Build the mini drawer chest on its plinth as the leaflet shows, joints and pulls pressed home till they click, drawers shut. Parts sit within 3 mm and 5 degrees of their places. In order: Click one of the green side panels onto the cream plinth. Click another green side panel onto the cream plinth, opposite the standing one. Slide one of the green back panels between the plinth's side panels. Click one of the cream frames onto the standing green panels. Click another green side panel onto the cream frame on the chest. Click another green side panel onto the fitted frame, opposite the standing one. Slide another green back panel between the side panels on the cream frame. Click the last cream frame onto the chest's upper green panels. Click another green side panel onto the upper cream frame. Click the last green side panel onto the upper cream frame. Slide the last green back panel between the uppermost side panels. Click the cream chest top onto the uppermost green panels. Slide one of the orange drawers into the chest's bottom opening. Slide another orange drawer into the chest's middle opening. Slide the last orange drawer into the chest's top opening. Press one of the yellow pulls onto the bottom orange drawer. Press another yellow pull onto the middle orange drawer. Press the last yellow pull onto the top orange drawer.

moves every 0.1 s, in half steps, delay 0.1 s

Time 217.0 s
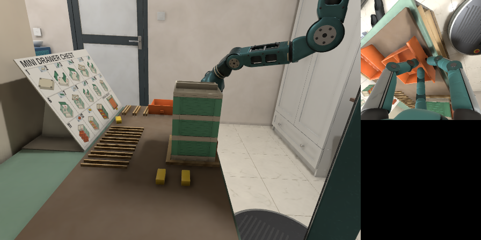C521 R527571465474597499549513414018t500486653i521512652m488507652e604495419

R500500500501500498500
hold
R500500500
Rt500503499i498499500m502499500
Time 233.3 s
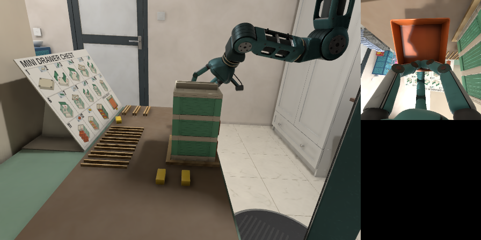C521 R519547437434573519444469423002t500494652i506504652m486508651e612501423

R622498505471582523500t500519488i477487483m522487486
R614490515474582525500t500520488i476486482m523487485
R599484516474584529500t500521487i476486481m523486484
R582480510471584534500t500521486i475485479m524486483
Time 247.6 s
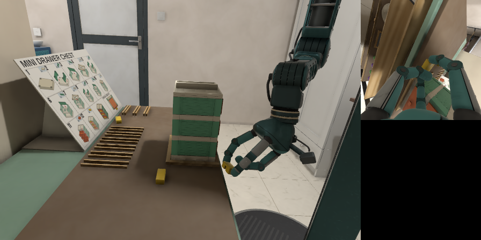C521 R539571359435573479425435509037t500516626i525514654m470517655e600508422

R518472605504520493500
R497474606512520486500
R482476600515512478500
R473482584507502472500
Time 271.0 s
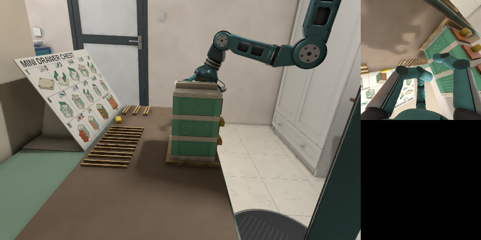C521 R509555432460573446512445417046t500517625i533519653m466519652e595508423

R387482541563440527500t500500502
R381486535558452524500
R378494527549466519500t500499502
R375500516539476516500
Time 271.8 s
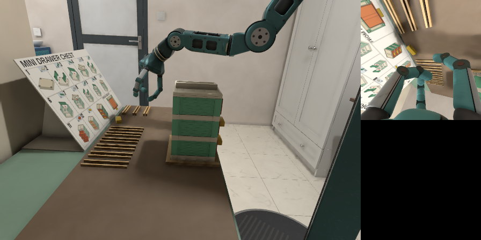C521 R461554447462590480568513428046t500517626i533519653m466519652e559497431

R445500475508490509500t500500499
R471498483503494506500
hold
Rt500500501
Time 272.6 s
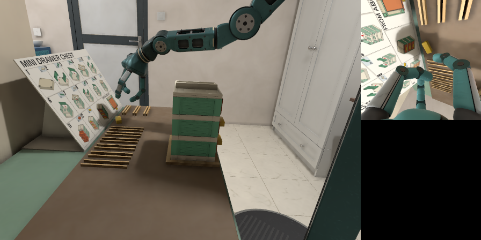C521 R447554444458589484572522434047t500517626i533519653m466519652e548490430

R500524500e500526500
R500542500t500499502e500540500
R500552500e497542501
R500552500t500500498e497540501
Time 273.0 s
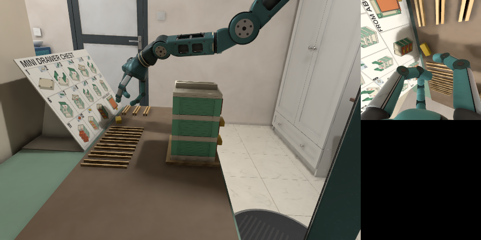C521 R448559444458589484572522434046t500517628i533519653m466519652e547494430

R500548500e497540501
R500542500t500500497e500542500
R500536500e503544499
R500524500t500500499e505544499
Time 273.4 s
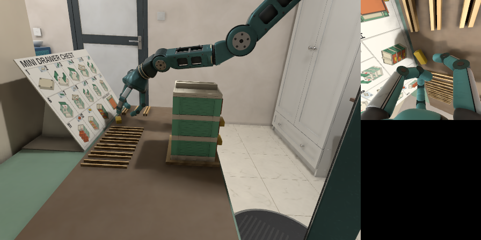C521 R447569444458589484572522434046t500517626i533519653m466519652e547503431

hold
hold
Rt500500501
hold
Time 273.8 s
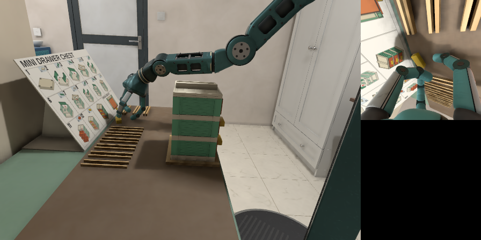C521 R447572444458589484572522434046t500517625i533519653m466519652e548508430

Rt500500501
Rt500491511i491495500
Rt500486512i490494500
Rt500488507i485491495
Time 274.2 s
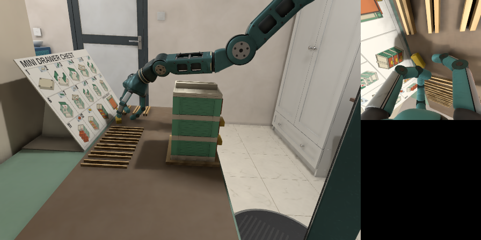C521 R447572444458589484572522434044t500515629i532518653m466519652e548508430

Rt500489504i485491494
Rt500489503i485491493
Rt500490502i486492492
Rt500490502i486492491
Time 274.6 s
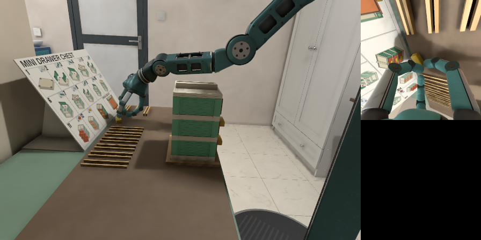C521 R447572444458589484572522434020t500496639i511507647m466519652e547508430

Rt500490501i487492490
Rt500485505i488493491
Rt500474512i489494491
Rt500480510i490494493
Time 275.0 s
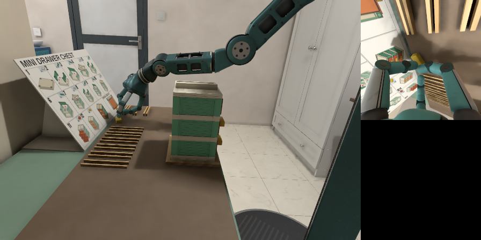C521 R447572444458589484572522434024t500481643i498499637m466519652e547508430

Rt500485506i492495494
Rt500494502
R500506500
R500520500
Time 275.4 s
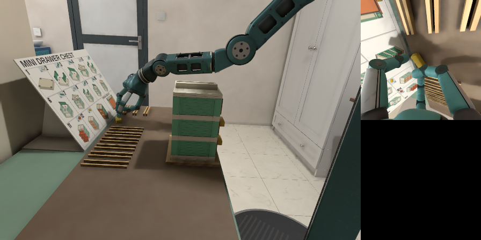C521 R447572444458589484572522434043t500462652i489494630m466519652e548508430

R498530499
R498532499
R498522499
R500512500
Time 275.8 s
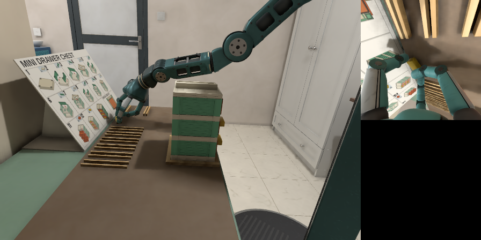C521 R447578444458589484572522434044t500461652i488493630m466519652e545506431

R500502500
hold
hold
Rt500506500m509495501
hold
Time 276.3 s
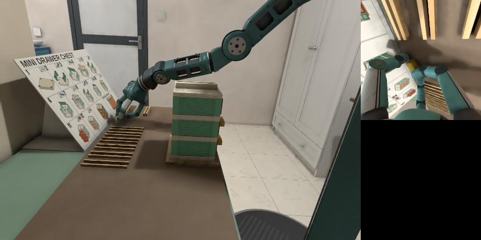C521 R447579444458589484572522434044t500461652i488493630m466519652e544505431

Rt500504500m509495500
Rm511494499
R501504503502500501500t500502499m511494498
Rt500504499
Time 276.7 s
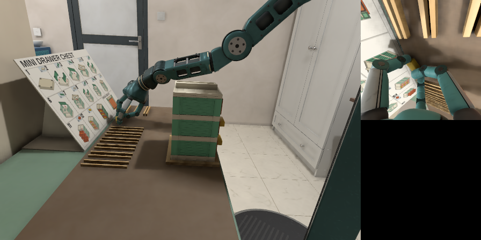C521 R447579443457589484572522434037t500466653i488493630m471517654e544505431

Rt500506499
Rt500507498
Rt500508498
hold
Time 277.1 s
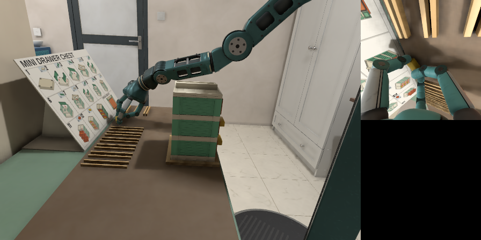C521 R447579443457589484572523435036t500467652i488493630m472516654e544506431

hold
R502500501m510494498
R502488501e500484500
R502470501t500505499e498464499
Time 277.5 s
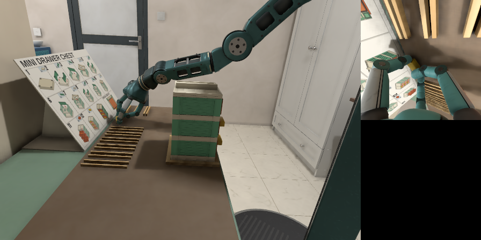C521 R447578443457589484572523434035t500468652i488493630m471516655e545506431

R499450502500500500500e500454500
R502444501e507462500
R502448501t500505498e505464499
R503458499e503460499
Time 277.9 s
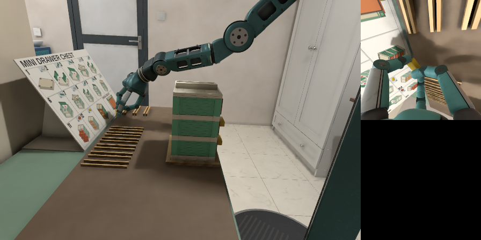C521 R447571444457589484572523434035t500467653i488493630m472516655e545498431

R500462500e498456499
R500468500e493452500
R500482500e492464502
hold
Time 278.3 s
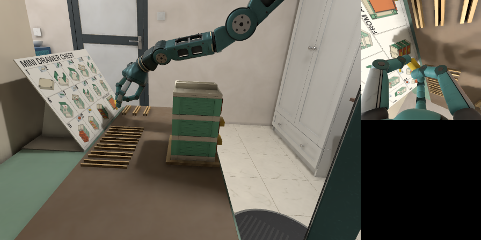C521 R447562444457589484572523434035t500467652i488493630m473516655e545489431

hold
hold
hold
R517508498514490503500
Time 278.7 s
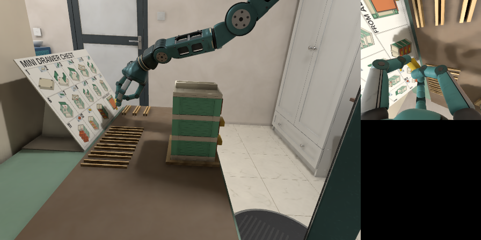C521 R447561444457589484572523434035t500467652i488493630m473516655e544487431

R538514494530478508500
R566518489542468510500
R586508487551464511500
R607500483553470508500
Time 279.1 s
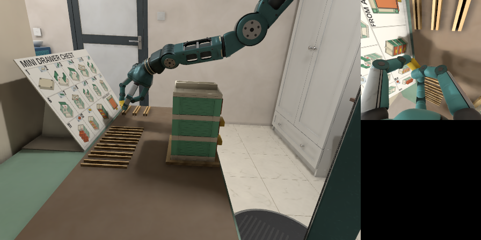C521 R452563443456589492577534446035t500466652i488493630m473516655e556495428

R615488481549480503500
R619480481537492496500
R620474484527502490500
R620470488519514488500
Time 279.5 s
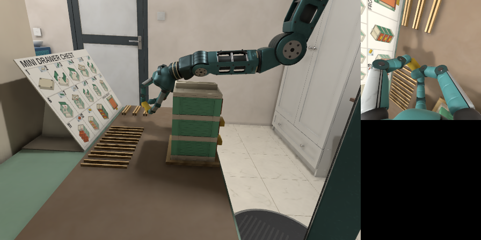C521 R475562440453587516584550477035t500466652i488493630m473516655e584506422

R618464491512522486500
R617456493506528490500
R616452495502532492500
R614448494499536495500
